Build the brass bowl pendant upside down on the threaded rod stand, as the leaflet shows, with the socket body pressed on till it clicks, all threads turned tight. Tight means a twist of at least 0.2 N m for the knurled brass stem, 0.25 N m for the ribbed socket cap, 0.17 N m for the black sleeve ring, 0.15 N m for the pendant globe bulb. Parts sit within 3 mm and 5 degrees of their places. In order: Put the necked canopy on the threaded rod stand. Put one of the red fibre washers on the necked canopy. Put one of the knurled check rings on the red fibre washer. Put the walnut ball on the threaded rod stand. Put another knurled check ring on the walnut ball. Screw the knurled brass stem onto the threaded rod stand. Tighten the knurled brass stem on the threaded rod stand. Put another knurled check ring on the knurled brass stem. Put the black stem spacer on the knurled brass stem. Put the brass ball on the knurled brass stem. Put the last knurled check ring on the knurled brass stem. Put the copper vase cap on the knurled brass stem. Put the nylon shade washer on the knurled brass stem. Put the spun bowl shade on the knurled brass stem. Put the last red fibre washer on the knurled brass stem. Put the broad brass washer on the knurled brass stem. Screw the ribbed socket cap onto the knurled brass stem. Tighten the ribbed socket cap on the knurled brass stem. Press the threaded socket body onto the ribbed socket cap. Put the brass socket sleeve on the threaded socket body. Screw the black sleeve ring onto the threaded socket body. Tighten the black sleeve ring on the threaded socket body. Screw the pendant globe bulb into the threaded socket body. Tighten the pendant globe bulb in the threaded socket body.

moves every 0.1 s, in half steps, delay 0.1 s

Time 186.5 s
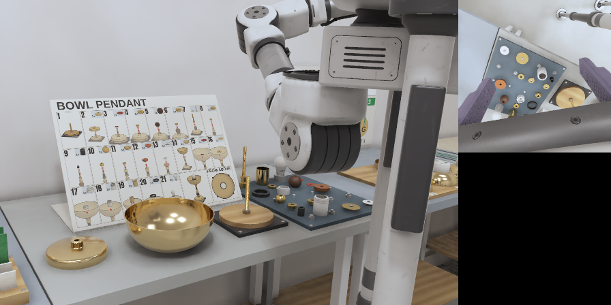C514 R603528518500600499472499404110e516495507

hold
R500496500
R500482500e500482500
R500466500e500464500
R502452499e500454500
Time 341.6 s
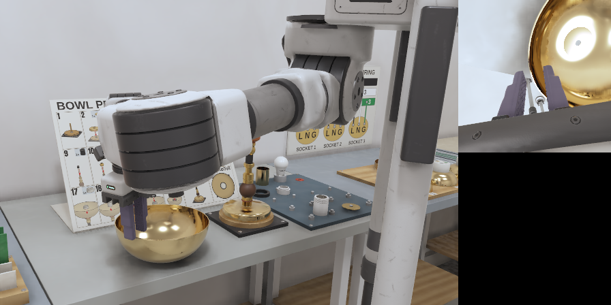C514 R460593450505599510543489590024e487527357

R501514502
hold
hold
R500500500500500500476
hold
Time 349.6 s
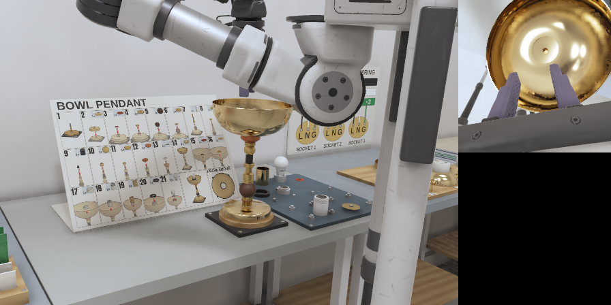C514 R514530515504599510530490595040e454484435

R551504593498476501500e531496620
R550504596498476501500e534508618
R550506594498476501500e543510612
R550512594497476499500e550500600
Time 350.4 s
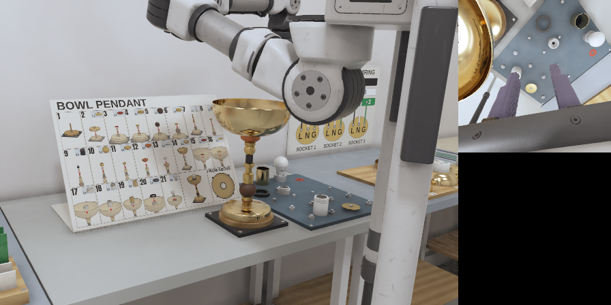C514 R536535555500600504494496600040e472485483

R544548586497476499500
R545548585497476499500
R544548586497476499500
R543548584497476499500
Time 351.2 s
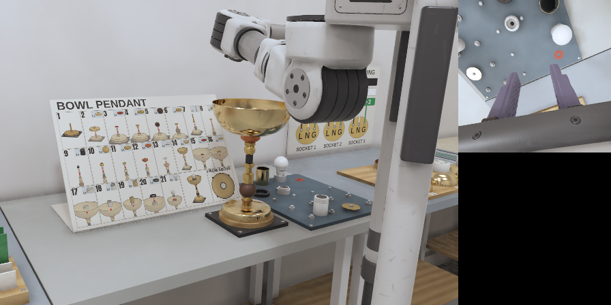C514 R554555589500600499462501592040e504498513

R501508506
hold
hold
hold
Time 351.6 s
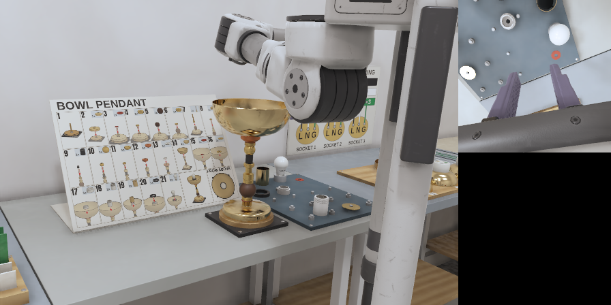C514 R554556589500600499461501592040e505498513

R497500499
hold
R497498497 B499499499
R494498496500498500500 B499498498
R491500495 B499497498
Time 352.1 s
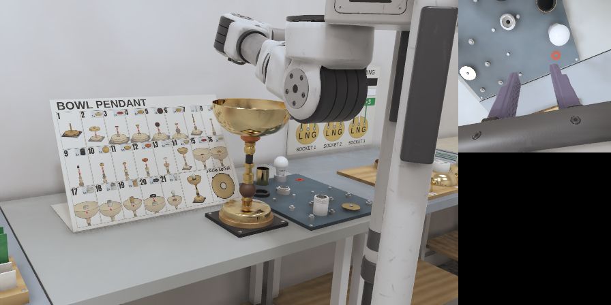C514 R554556589500600499461501592040e505498513

R489502496 B499497498
R489500494 B498497497
R488498492 B498497497
R487498491500498500500 B498496497
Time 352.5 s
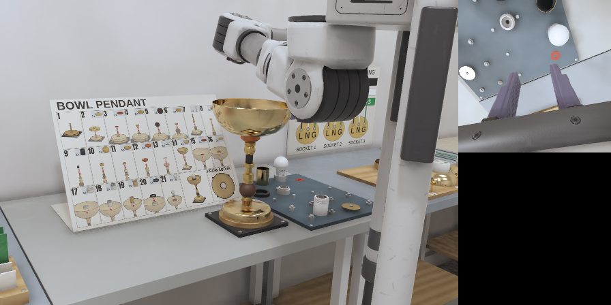C514 R554556589500600499461501592040e504498514

R482500490 B498496496
R481502491500498500500 B497495496
R480500489500498500500 B497495495
R479498488 B497494495
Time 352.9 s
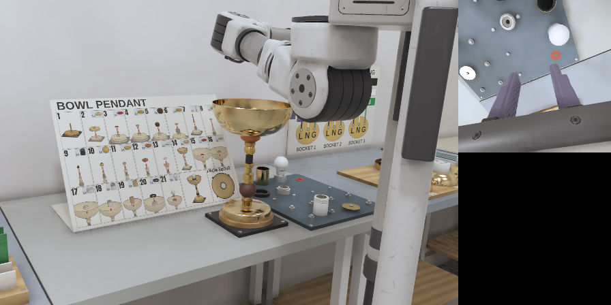C514 R553556589500600499461501592040e503497514

R478500486500498500500 B497494495
R474500486 B496493495
R475500485500498500500 B496493494
R473500484500496500500 B496492493
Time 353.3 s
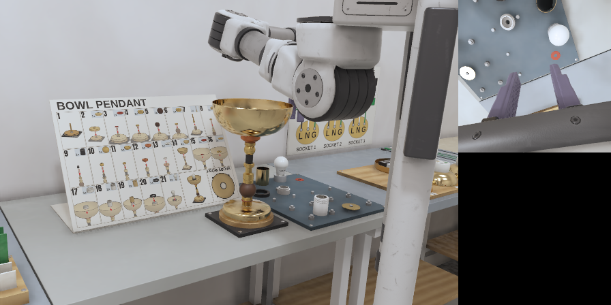C514 R553556589500600499461500592040e501496515

R470500483 B496492493
R469500481499498498500 B495492493
R469500481500498500500 B495492492
R467500480500496500500 B495491492
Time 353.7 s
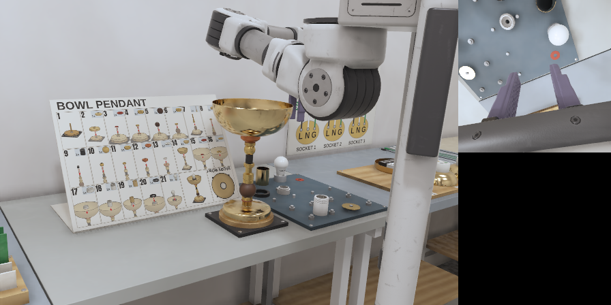C514 R553556589500600499461501592040e500495516

R465500481500496500500 B495490492
R462500480500496500500 B495490492
R462498480 B495490491
R461498476500496500500 B494490491
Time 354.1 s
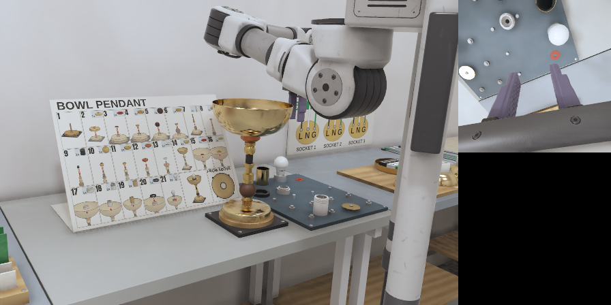C514 R553556589500600500461500592040e499494516

R459500477 B494489490
R459500477498496501500 B494489490
R458500475498496501500 B494488490
R455500474500496500500 B493488490
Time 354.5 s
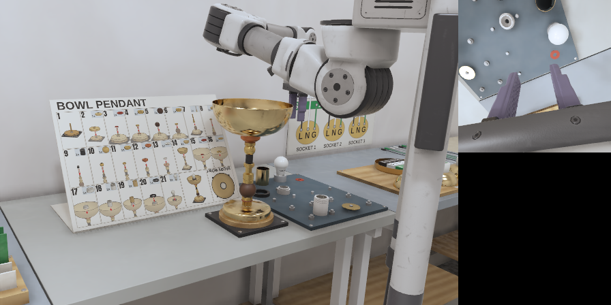C514 R553556590500600499461501592040e498493517

R455500474500496500500 B493488489
R454500473500496500500 B493488489
R454500471500496500500 B493487489
R452500472500494500500 B493487489
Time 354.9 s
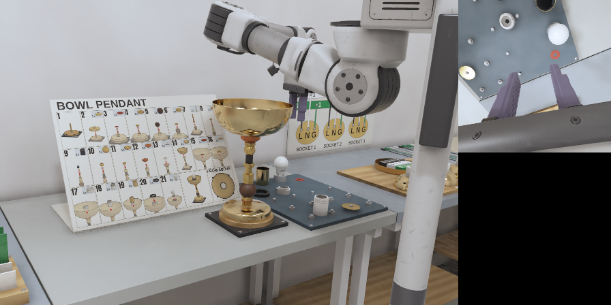C514 R553556589500600500461500592040e499492517

R453500473 B493487488
R450500472500496500500 B493486488
R449500471498494501500 B492486488
R449500471498494501500 B492486488
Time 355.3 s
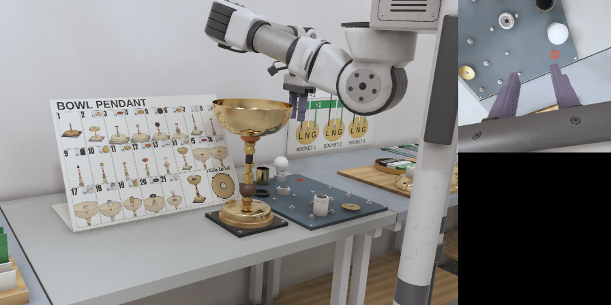C514 R553556590500600500461500592040e499491516

R448500469500496500500 B492486488
R446500468500496500500 B492486488
R446500468500494500500 B492486487
R446500470500494500500 B492485487
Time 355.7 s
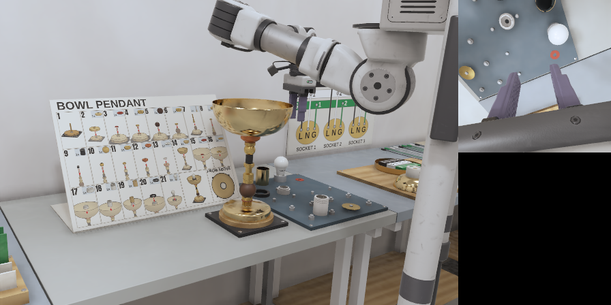C514 R553556589500600500461500592040e502490514

R446500470500496500500 B492485487
R446500468498496501500 B492485487
R445500466498494501500 B492485487
R443500467500494500500 B491485487
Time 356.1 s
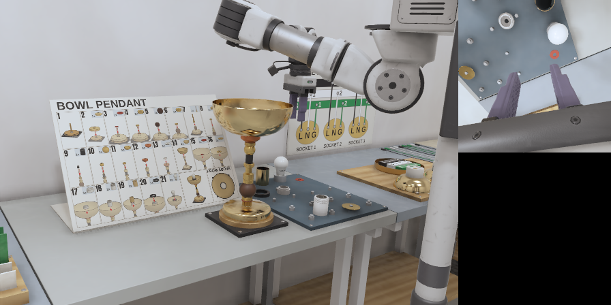C514 R553556590500600500461500592040e505489513

R444500469500494500500 B491485487
R443500467500494500500 B492484487
R443500467500496500500 B492484486
R441500468500496500500 B491484486
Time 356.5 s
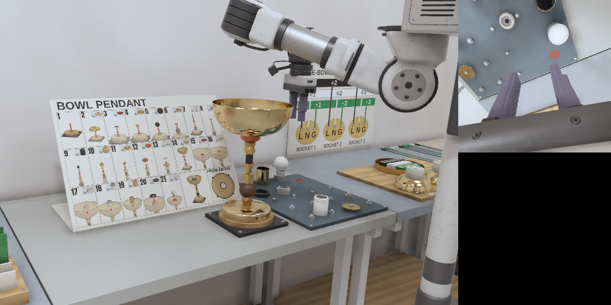C514 R553556589500600500461500592040e509489510

R443500467500494500500 B491485486
R445498466498494501500 B491485487
R443500467498494501500 B492484487
R441500468500494500500 B492484487
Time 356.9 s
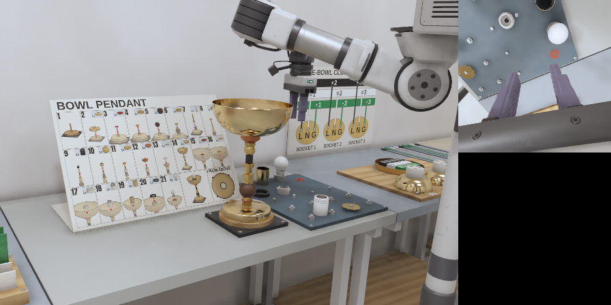C514 R553556590500600499461501592040e517489507

R443500467500494500500 B491484486
R443500467500496500500 B491485486
R443500467500496500500 B491485486
R443500467500494500500 B492485487
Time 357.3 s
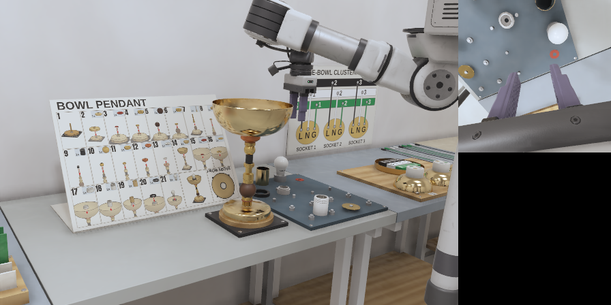C514 R553556590500600500461500592040e522489505

R443500467500494500500 B492484487
R443500467498494501500 B492484487
R444500469498494501500e493510457 B491485487
R446500468500494500500 B491485487
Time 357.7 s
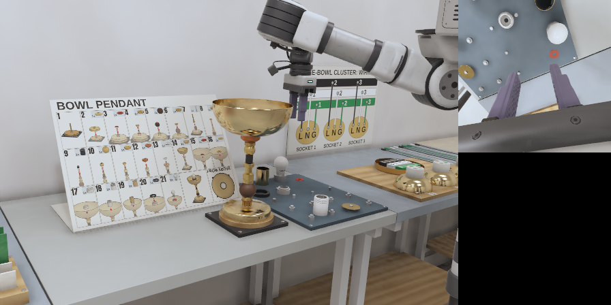C514 R553556590500600499461501592040e529490502

R443500467 B492485487
R444500469500496500500 B492485487
R446502470498494501500 B492486487
R448500469500494500500 B492486487
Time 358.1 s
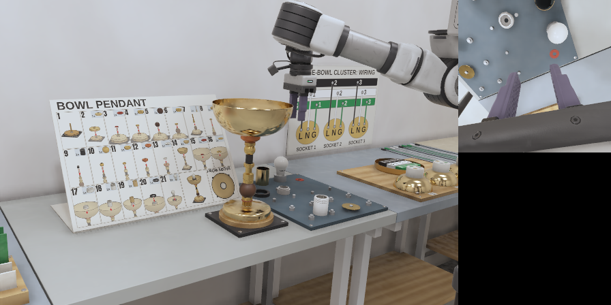C514 R553556590500600499461501592040e537492500

R448498469500496500500 B492486487
R446500470500496500500 B492486488
R449502471501494502500 B492486488
R449500471501494502500 B493486488
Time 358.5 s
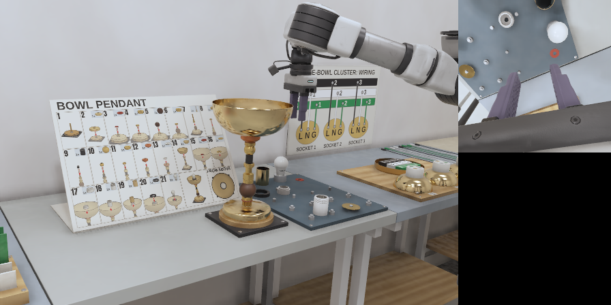C514 R553556590500600499461501592040e547492499

R450500472498496501500 B493486488
R452500472498496501500 B493487489
R454500473500496500500 B493487489
R453500473500494500500 B493487489
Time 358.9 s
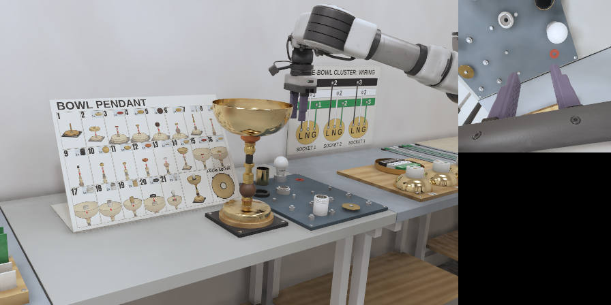C514 R553556590500600499461501592040e555493499

R453500475 B493488489
R455500474500496500500 B493488490
R457500473500496500500e500512476 B494488490
R458500475500496500500 B494489490
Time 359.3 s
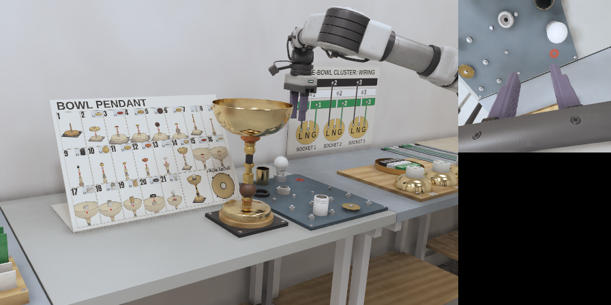C514 R554556590500600499461501592040e561494500

R459500477500496500500 B494489490
R458500475500496500500 B494489491
R461500478500496500500 B494489491
R464500479 B494490491
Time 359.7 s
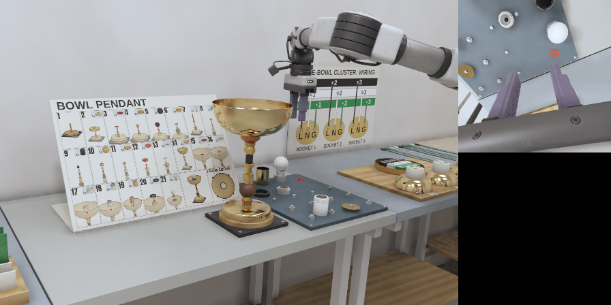C514 R553556590500600499461501592040e569496501

R464500479500496500500 B495491491
R467500480 B495491492
R467502482501496502500 B495491492
R467502482 B495491493
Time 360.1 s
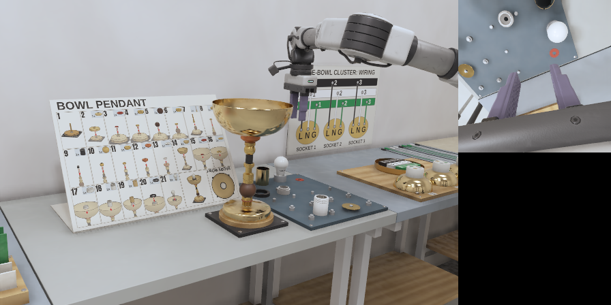C514 R554556590500600500461501592040e575496502

R469500481498498501500 B496492493
R470500483 B496492493
R474500486500498500500 B496493493
R476500487500496500500 B496493494
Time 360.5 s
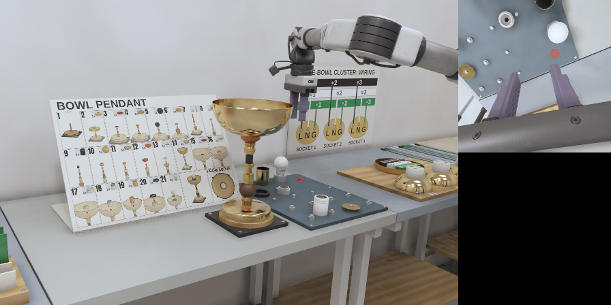C514 R554556590500600499462501592040e578496503

R476500487 B496493495
R476500487500498500500 B497494495
R479500488 B497495495
R480500489500498500500 B497495495
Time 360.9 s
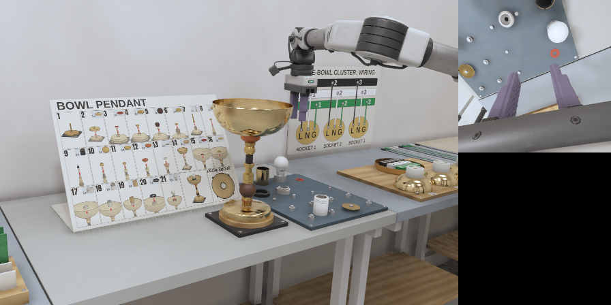C514 R554556591500600499461501592040e582497504

R482500490 B497495496
R485500491500498500500 B498495496
R486500493 B498496497
R489500494500498500500 B498497497
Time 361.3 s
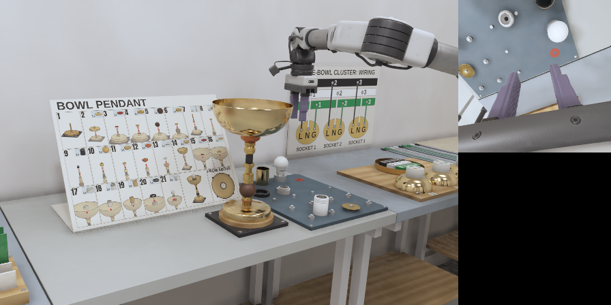C514 R554556591500600499461501592040e585497505

R490500493 B498497498
R490500493 B499498498
R492500497 B499498498
R495500498
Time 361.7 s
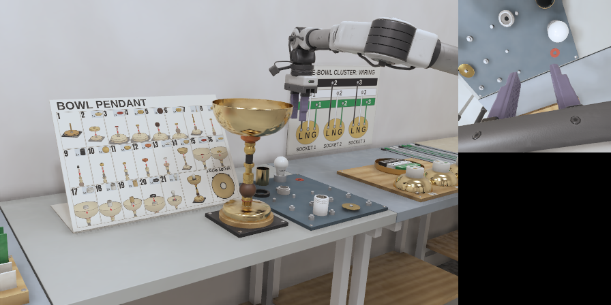C514 R554556591500600499461501592040e587497506

R497500497
B500499500
hold
hold
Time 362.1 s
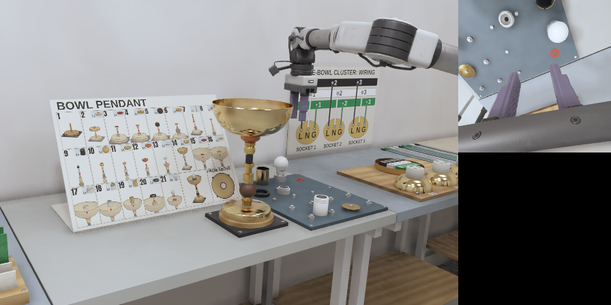C514 R554556590500600499461501592040e587497506

hold
hold
R504516509500496500500
R509534520500494500500
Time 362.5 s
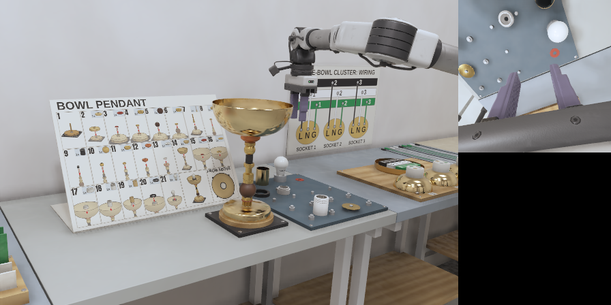C514 R554556591500600499461501592040e587498507

R513558527500492500500
R514576531500488500500
R516586535502486499500
R516588535502486499500
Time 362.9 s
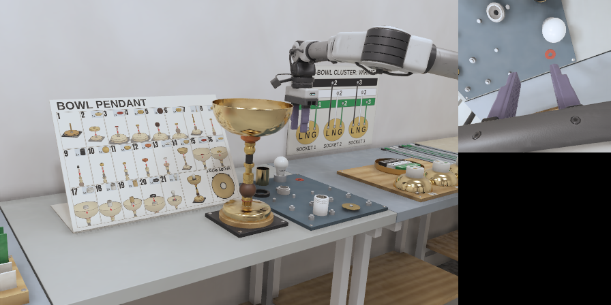C514 R556567596500600499455501589040e586503510

R515588533502488499500
R514586531500488500500
R513584529500488500500
R513578523502488499500
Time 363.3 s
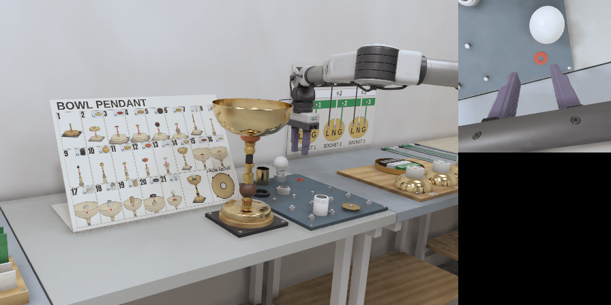C514 R559587603501600499447501585040e585512517

R507564515503492501500
R503546507501494502500
R501524502
hold
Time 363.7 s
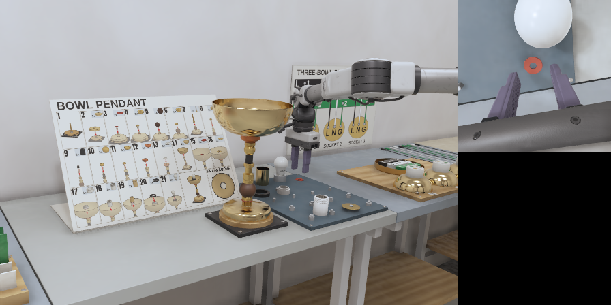C514 R561601607501600500441500581040e584519521

hold
R500500500
R500502500
R502514499
R501524497
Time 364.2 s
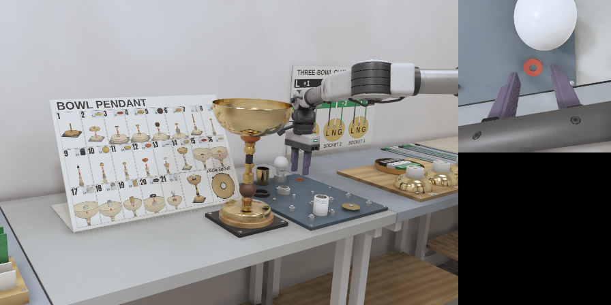C514 R561602606500600500441500581040e584520521

R501528497
R500522500
R500512500
R502504499
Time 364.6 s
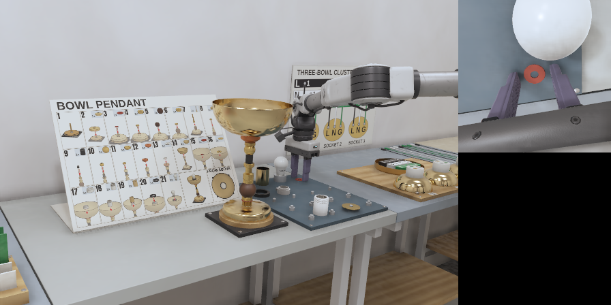C514 R561607606500600500441500581040e585523522

hold
R500502500499500498481
hold
hold
